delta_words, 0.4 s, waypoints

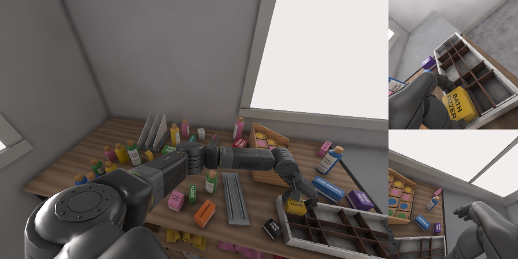R 504 195 227, 0 100 0, 67 0 74, 96, tips 15 -12 123, 21 106 124, 4 106 125, -13 107 122, -28 104 102. L 382 562 277, 0 100 -1, -98 1 21, 57, tips 15 -11 124, 24 -83 126, 6 -84 125, -10 -43 56, -22 -42 51. Base. Head 42 36. Camera 642, -1 60 80, 100 1 0

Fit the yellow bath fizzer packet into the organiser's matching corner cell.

R right 0 L left 1 down 11 close 15t501488499i499507500m500505499r500500500l501500500 B500500500
